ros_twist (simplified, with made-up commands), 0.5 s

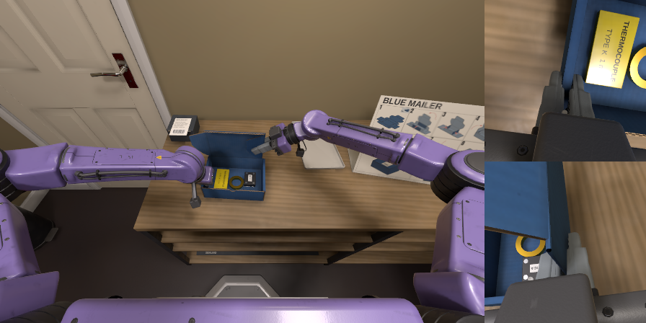R 566 -51 132, 6 82 -58, 100 -4 6, 9. L 470 137 63, 34 -2 -94, -7 -100 0, 9. Base. Head 0 52. Camera 123 -1 622, 62 0 -79, 0 -100 0

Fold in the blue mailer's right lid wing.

right_twist: {linear: {x: -0.025, y: -0.004, z: -0.002}, angular: {x: 0.00, y: 0.00, z: 0.01}}
right_gripper: {position: 0.049}
left_twist: {linear: {x: 0.000, y: 0.000, z: 0.000}, angular: {x: 0.00, y: 0.00, z: 0.00}}
left_gripper: {position: 0.000}
cmd_vel: {linear: {x: 0.000, y: 0.000}, angular: {z: 0.000}}
head: {pan: 0.00, tilt: 0.00}
